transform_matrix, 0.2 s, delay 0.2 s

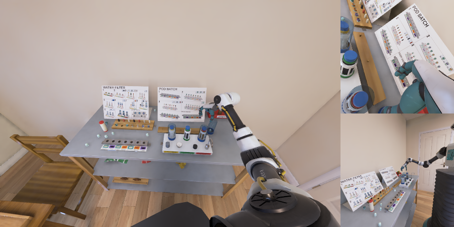R 522 -487 194, 0 0 -100, 96 26 0, 71, tips 15 4 124, 24 89 126, 7 90 126, -10 40 66, -22 39 58. Base. Head -22 40. Camera 70 -38 723, 71 -29 -64, -38 -93 0
matrix: -0.264 0.964 -0.002 0.522 0.964 0.264 0.002 -0.487 0.003 -0.002 -1.000 0.194; gripper: 0.071; thumb: 0.015 0.004 0.124; index: 0.024 0.089 0.126; middle: 0.007 0.090 0.126; ring: -0.010 0.040 0.066; little: -0.022 0.039 0.058
base: 0.000 0.000 0.000
head: -0.386 0.698

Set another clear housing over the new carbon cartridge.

matrix: -0.172 0.985 -0.003 0.523 0.985 0.172 -0.003 -0.566 -0.002 -0.004 -1.000 0.171; index: 0.024 0.090 0.126; little: -0.022 0.039 0.059
head: -0.387 0.698
